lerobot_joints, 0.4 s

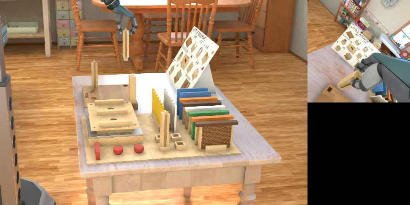R joints 84 37 91 15 1, 138 -643 294, 1 0 -100, 8 -100 0, 21, tips 15 29 124, 24 66 125, 7 64 125. Torso joints 716. Base. Camera -2029 -536 804, 92 -10 -37, -10 -99 2
{"j1.pos": 84.4, "j2.pos": 36.5, "j3.pos": 91.3, "j4.pos": 15.4, "j5.pos": 1.0, "grip.pos": 22, "thumb_x.pos": 15.0, "thumb_y.pos": 28.7, "thumb_z.pos": 124.2, "index_x.pos": 23.9, "index_y.pos": 65.6, "index_z.pos": 125.0, "middle_x.pos": 6.8, "middle_y.pos": 64.5, "middle_z.pos": 124.9, "t1.pos": 716.2, "forward.pos": 0.0, "left.pos": 0.0, "turn_left.pos": 0.0}

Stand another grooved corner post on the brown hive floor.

{"j1.pos": 83.7, "j2.pos": 45.7, "j3.pos": 92.8, "j4.pos": 4.3, "j5.pos": 0.4, "grip.pos": 7, "thumb_x.pos": 17.0, "thumb_y.pos": 43.2, "thumb_z.pos": 120.7, "index_x.pos": 22.9, "index_y.pos": 59.2, "index_z.pos": 123.6, "middle_x.pos": 5.8, "middle_y.pos": 58.5, "middle_z.pos": 122.9, "t1.pos": 716.3, "forward.pos": 0.0, "left.pos": 0.0, "turn_left.pos": 0.0}
